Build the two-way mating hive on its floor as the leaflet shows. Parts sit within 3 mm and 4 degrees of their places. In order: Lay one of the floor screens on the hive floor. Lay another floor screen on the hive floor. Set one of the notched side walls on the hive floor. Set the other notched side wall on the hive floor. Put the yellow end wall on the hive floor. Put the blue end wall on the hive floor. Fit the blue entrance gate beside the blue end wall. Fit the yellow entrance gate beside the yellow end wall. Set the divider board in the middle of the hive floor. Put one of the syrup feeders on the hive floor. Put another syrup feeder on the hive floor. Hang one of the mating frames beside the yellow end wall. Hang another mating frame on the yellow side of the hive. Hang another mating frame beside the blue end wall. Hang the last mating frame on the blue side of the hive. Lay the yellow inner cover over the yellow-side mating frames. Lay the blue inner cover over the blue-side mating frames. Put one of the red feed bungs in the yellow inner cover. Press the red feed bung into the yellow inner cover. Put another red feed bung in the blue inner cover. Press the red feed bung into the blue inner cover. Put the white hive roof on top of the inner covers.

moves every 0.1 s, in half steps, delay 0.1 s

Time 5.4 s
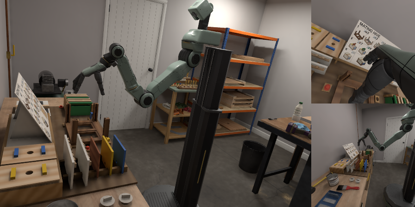C517 R424587541500600500403500476115t519487648i527625649m505626650r484626645e497597582

hold
R500494492500498500500t500503501i500496501m500496500r500496500
R502486479500496500500t500507501i500493501m500493500r500493500
R511480458500490500500t500510501i500491500m500490500r500490500
R526480435500480500500t500511500i500491500m500490500r500490500
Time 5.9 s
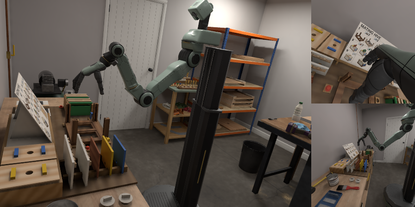C517 R424585538500600500403500474108t519493649i527619650m505620650r484621645e496596580

R541484422500472500500t500510500i500490500m500489500r500490500
R553490419500466500500t500510500i500490500m500489500r500490500
R557492420500466500500t500510500i500489500m500489500r500489500
R559492420499466498500t500511500i500490500m500489500r500489500
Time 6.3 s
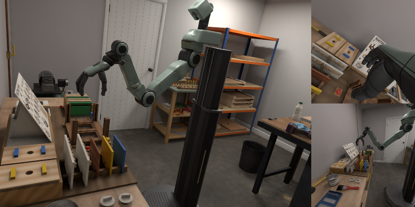C517 R434582521500600501412500453081t520506649i527606650m505606650r484607645e498593573

R558496418499466498500t500510500i500490500m500489500r500489500
R557500418498466501500t500510500i500489500m500489500r500489500
R553504421498470501500t500510500i500489500m500490500r500489500
R548508425498474499500t500509500i500489500m500490500r500489500
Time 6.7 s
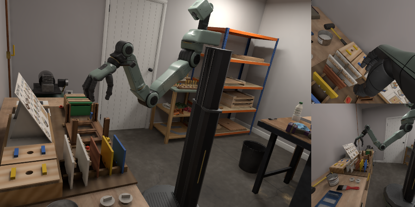C517 R447581503500600501427501432054t520519649i527592650m505592650r484593645e503591566

R534512441499480498500t500509500i500489500m500489500r500489500
R519516464500486500500t500510500i500489500m500489500r500490500
R509514481t500510500i500494500m500495500r500495500
R503508495498498499500t500504500i500495500m500495500r500495500
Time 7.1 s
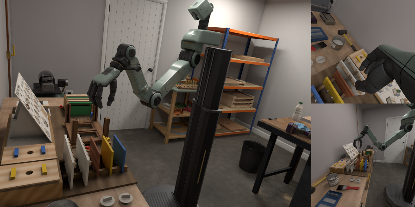C517 R454584492500600502437502423029t520530649i527578650m505579650r484579646e507590561

Rt500504500
Rt500504499i500497499m500498499r500498500
Rt500501500i500500499m500499500
Rt500501500 B500500499
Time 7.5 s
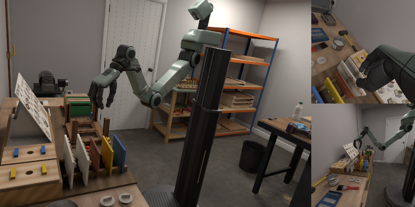C517 R454585492501600501437501422020t520536649i527574650m505575649r484576646e507590561

Rt500501500 B500500495
Ri500500501 B500500489
B500500482
B500500477
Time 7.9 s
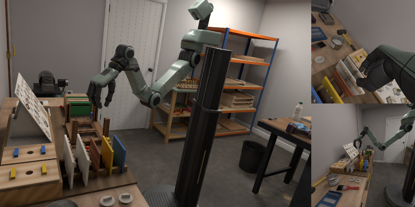C517 R451585494501600501435501424019t520537649i527575650m505575650r484576646e506590563

R497500503 B500500472
B500500468
B500500463
B500500459
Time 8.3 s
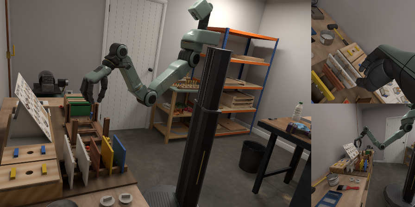C517 R439585507501600501429501430019t520537649i527575650m505575650r484576646e501590569

B500500454
B500500450
B500500447
R501498502 B500500443
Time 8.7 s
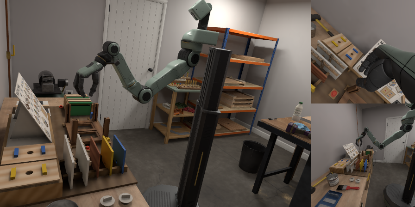C517 R423585529501600501419501441019t520537649i527575650m505575650r484576646e493590581

B500500440
R499500502 B500500438
B500500436
R501500502 B500500434
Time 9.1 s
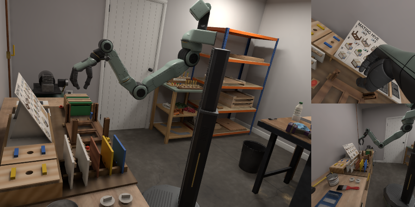C517 R407585560501600500410501457019t520537649i527575650m505575650r484576646e486590598

B500500432
B500500431
B500500431
B500500431
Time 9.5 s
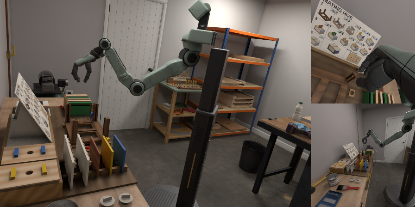C517 R397585598501600500403501477019t520537649i527575650m505575650r484576646e482590618

B500500432
B500500432
B500500433
B500500435
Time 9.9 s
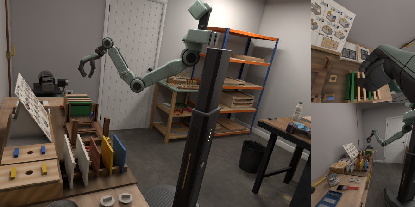C517 R395585637501600500400501498019t520537649i527575650m505575650r484576646e482590639

B500500438
B500500440
B500500443
B500500446
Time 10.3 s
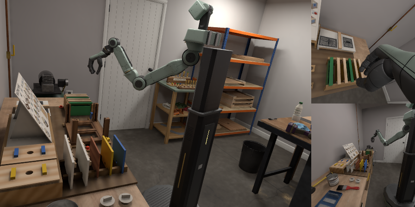C517 R400585672501600500401501517019t520537649i527575650m505575650r484576646e486590658

B500500450
R499500498 B500500453
B500500458
B500500463
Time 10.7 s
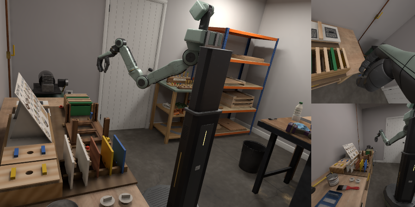C517 R409585699501600499405501532019t520537649i527575650m505575650r484576646e492590672

B500500467
B500500472
R499500498 B500500477
B500500483
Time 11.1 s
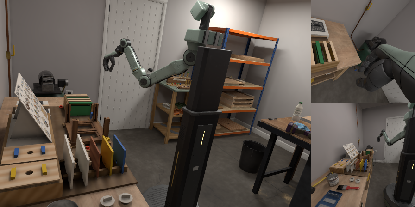C517 R417585715501600499409501541019t520537649i527575650m505575650r484576646e497590681

R499498496 B500500488
B500500494
B501500499
R500500500 B505500505
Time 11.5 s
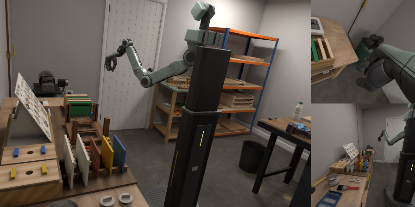C517 R419584720501600499410501544019t520537649i527575650m505575650r484576646e499590684

B512500511
B519500517
B525500522
R497504503 B531501528
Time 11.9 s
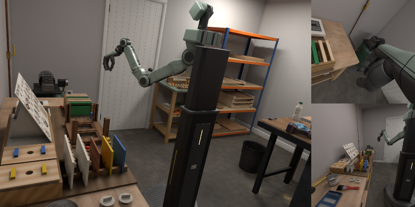C517 R413584719501600500409501540019t520537649i527575650m505575650r484576646e495590686

B536501533
R498500499 B541501536
B546502540
B551502545
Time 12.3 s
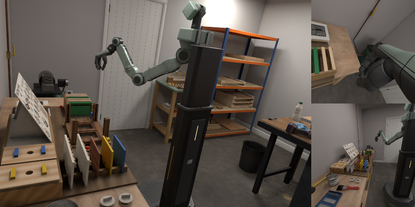C517 R396584716501600500405501531019t520537649i527575650m505575650r484576646e483590691

R498502501 B555502547
B557503550
B560503553
B562503553
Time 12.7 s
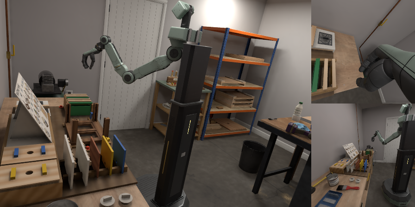C517 R372585708501600500401501516019t520537649i527575650m505575650r484576646e462590696

B563503554
B563503555
R499500498 B564504555
B563504555
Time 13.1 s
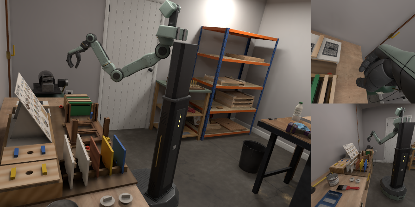C517 R347585696501600500400501499019t520537649i527575650m505575650r484576646e438590699

B561503552
B558503549
B555503548
B553503545
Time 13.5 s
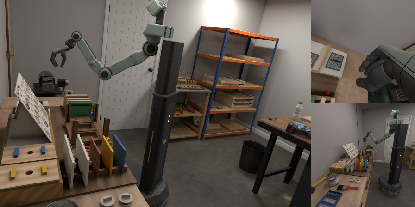C517 R325585679501600500402501482019t520537649i527575650m505575650r484576646e413590697

B549502541
R500500500 B544502537
B538502533
B533502528
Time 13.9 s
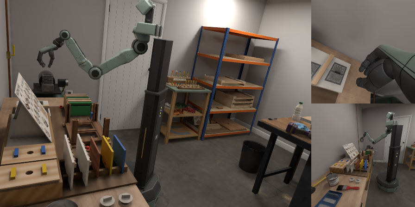C517 R309585664501600500405501470019t520537649i527575650m505575650r484576646e394590693

R504498499 B527501522
B521501517
R501498504 B515501513
B509501508
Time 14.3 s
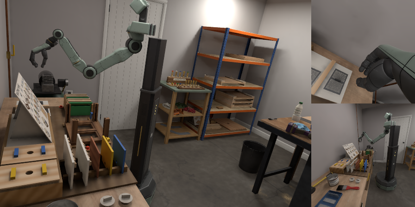C517 R302585655501600500407501464019t520537649i527575650m505575650r484576646e384590690

B503501504
B499501509
B499501519
R501500498 B500501529
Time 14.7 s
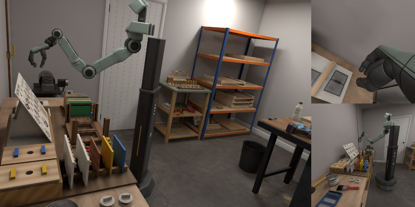C517 R302584653501600500407501462019t520537649i527575650m505575650r484576646e382590689

R499502496 B500501537
B500501544
R501500498 B500501550
B500501555
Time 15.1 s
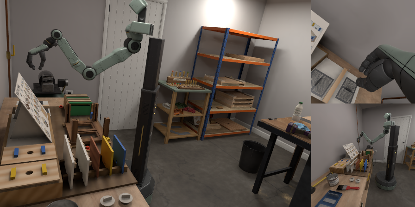C517 R310585632501600500413501451019t520537649i527575650m505575650r484576646e385590679

B500501559
B500501562
B499501563
B499501564
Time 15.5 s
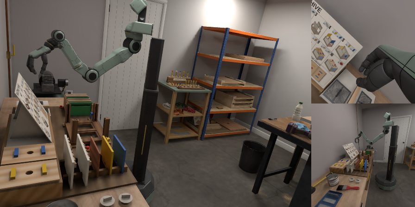C517 R328585602501600501423501436019t520537649i527575650m505575650r484576646e392590663

R502498499 B499501563
B500501559
B500501554
R499500502 B499501549
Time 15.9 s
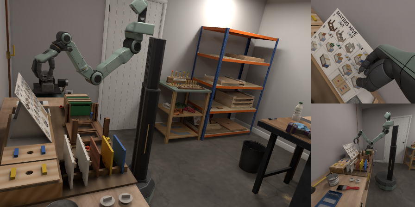C517 R351584576501600501436501423019t520537649i527575650m505575650r484576646e403590647

B499501543
B499501535
R501500502 B499501526
R497500503 B499501517
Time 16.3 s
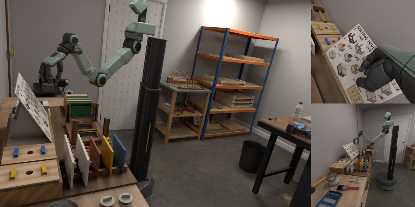C517 R369584561500600501446501416019t520537649i527575650m505575650r484576646e412590638

R495500504 B500501508
hold
hold
hold
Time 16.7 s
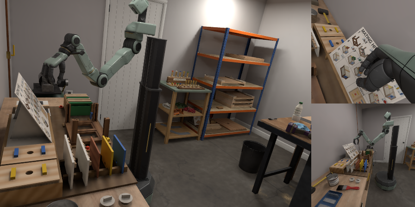C517 R372585559501600501448501414019t520537649i527575650m505575650r484576646e415590636

hold
hold
hold
R491494511500498500500 B500500500
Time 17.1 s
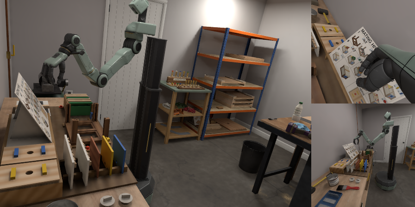C517 R372585559501600501448501415019t520537649i527575650m505575650r484576646e415590636

R480492526500492500500
R469506546500484500500
R460524565500478500500
R454538575500472500500
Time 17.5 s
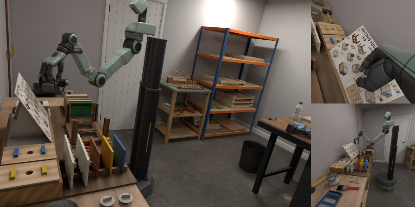C517 R366585567500600501456501410019t520537649i527575650m505575650r484576646e411591639

R453548579499468498500
R453556577499466498500
R452558573500466500500
R449560572500468500500
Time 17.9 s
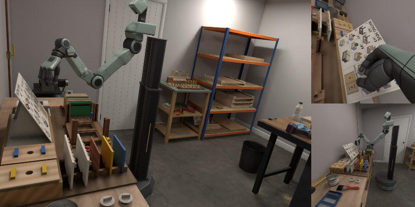C517 R356596584500600501479501402019t520537649i527575650m505575650r484576646e404598653

R448560568500468500500
R445564565500468500500
R445566563500468500500
R445568558502466499500
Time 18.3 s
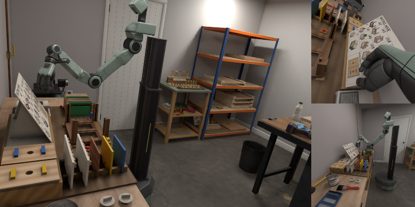C517 R344610598500600500504500400019t520537649i527575650m505575650r484576646e399601665

R444570555502466499500
R446572546500468500500
R450576538500470500500
R458578528501470502500
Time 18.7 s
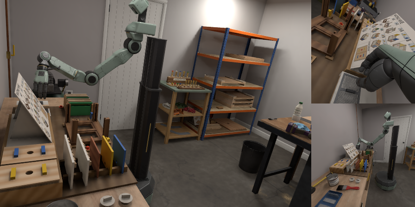C517 R332626610501600500530500405019t520537649i527575650m505575650r484576646e392598671

R470580519501472502500
R484566511501482502500
R495548504499490502500
R498526501
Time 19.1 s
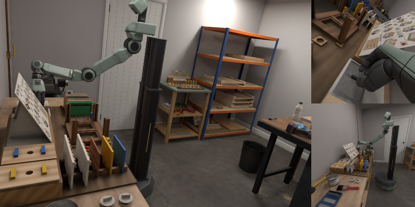C517 R326642613501600501546500411019t520537649i527575650m505575650r484576646e386592672

hold
hold
R502500499
R502502499
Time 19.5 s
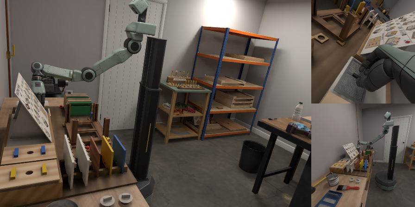C517 R326644613500600500547500412019t520537649i527575650m505575650r484576646e386592672

R503512495502498499500
R502524493
R502528493
R501528498
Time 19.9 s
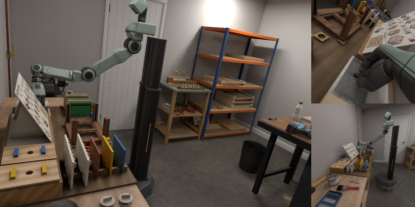C517 R327648612500600501548501412019t520537649i527575650m505575650r484576646e386592671

R500518500
hold
hold
Ri500498500m500499500r500499500
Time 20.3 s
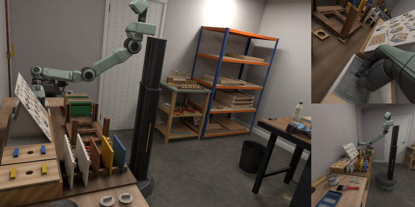C517 R327651612500600501548500412019t520537649i527575650m505575650r484576646e386592671

Rt500504500i500494500m500495500r500495500
Rt500505500m500495500
Ri500493500m500494500r500495500
Rt500504500i500493500m500494500r500495500
Rt499504500i500493499m500494500r500495500
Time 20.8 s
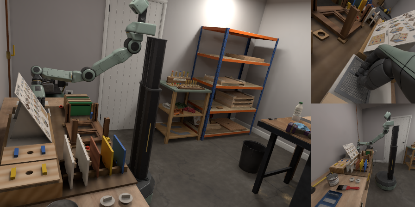C517 R327651612500600501547500412008t520541649i527569651m505569650r484570646e386592671

Rt499504500i500495499m500494500r500494500
Rt500503499m500499499r500493500
Rt501507497i500495498m500499498r500494500
Rt501511496i500493497m500498498
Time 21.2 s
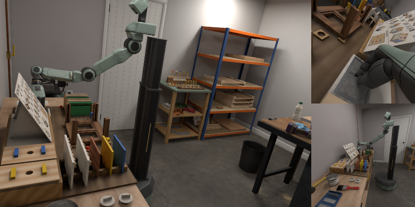C517 R327651612500600501548501412005t520542649i527566651m505566651r484562646e386592671

hold
R501502502i499492498m500497499r500499500
hold
hold
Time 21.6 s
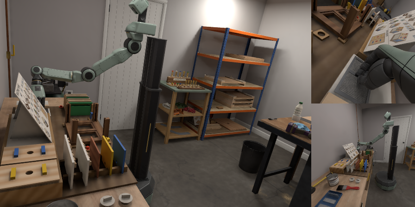C517 R327651612500600501547500412003t520543648i527565651m505566650r484560646e386592671

hold
R500486500500504500500
R501464502500510500500
R503442503500520500500
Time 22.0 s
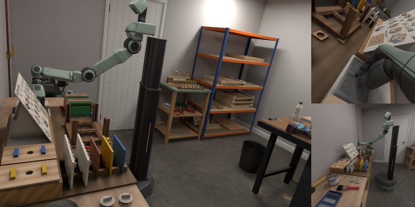C517 R327649612500600501545500411003t520543648i527565651m505566650r484559646e386592672

R507428504500526500500
R516426506500528500500
R523426508500528500500
R531430508499528498500
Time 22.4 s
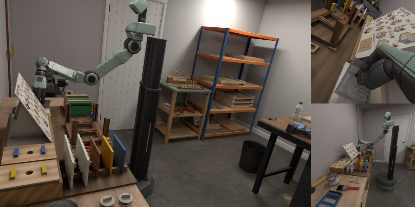C517 R329633613500600501527501404003t520543648i527565651m505566650r484559646e391598674

R543434505499528498500
R554440502499528498500
R572448491502530499500
R585460479502532499500
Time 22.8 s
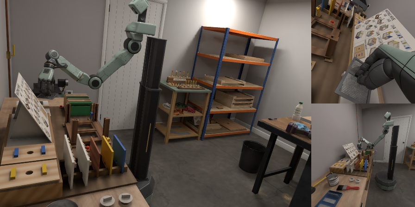C517 R339619614500600500505500400003t520543648i527565651m505566650r484559646e398606676

R592472465499532498500
R594480456499532498500
R592488448501532498500
R589492445501532498500
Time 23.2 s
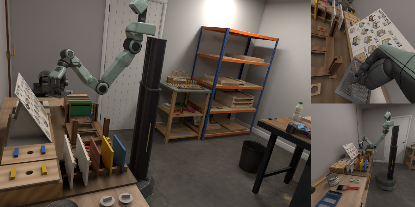C517 R360613606500600500480500402003t520543648i527565651m505566650r484559646e411614673

R588496441500532500500
R588502441500532500500
R586506443500532500500
R587510447500534500500
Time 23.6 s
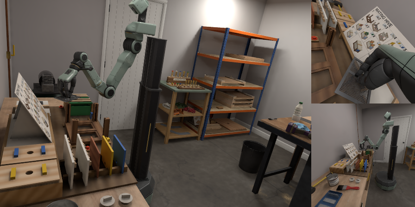C517 R379613594500600501456501410003t520543648i527565651m505566650r484559646e425618667

R584522458499532498500
R577534471499530498500
R565550488500530500500
R553566504498530501500
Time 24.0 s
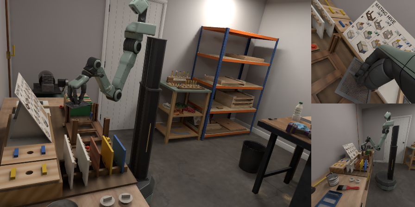C517 R397619585501600500435501424003t520543648i527565651m505566650r484559646e439621665

R540584516498528501500
R528594519500528500500
R517596516500530500500
R509592510500530500500
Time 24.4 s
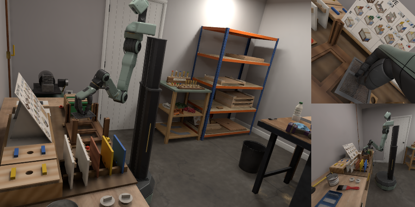C517 R405638589500600500419500441003t520543648i527565651m505566650r484559646e450627677

R504572505500522500500
R501550504500512500500
R501526502500506500500
hold
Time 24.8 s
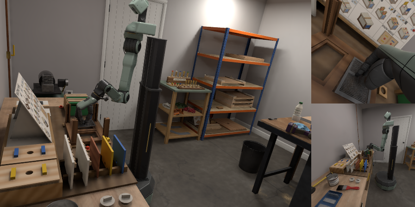C517 R406652590500600500412500453003t520543648i527565651m505566650r484559646e453629684

hold
hold
hold
R498502499498504509500
R496506499498506515500
